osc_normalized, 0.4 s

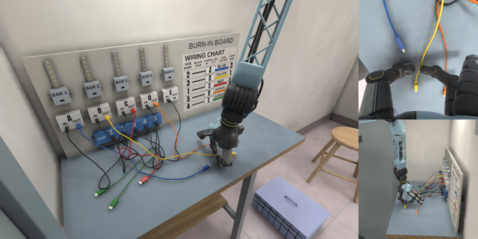R 622 124 17, 22 8 -97, 98 -4 22, 9, tips 0 -19 157, 30 118 163, 0 14 158, -30 122 159. Camera 146 393 505, 83 -22 -51, -27 -96 -3

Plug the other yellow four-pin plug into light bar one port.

[-0.001, -0.012, 0.145, 0.052, -0.002, -0.192, 0.81, 0.000, -0.021, 0.015, 0.000, 0.022, -0.020, 0.000, 0.044, 0.023, 0.000, 0.017, -0.012]
